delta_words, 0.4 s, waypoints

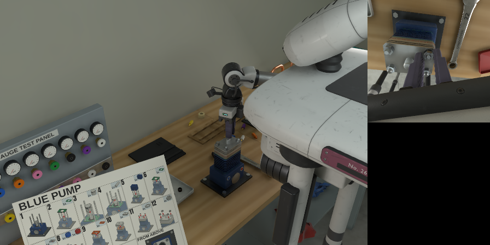R 138 743 1077, 0 100 0, 46 0 89, 17. Base. Camera 1751, -2 54 84, 100 3 0

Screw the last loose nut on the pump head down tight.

R up 1 ccw 1 close 8 B499500500
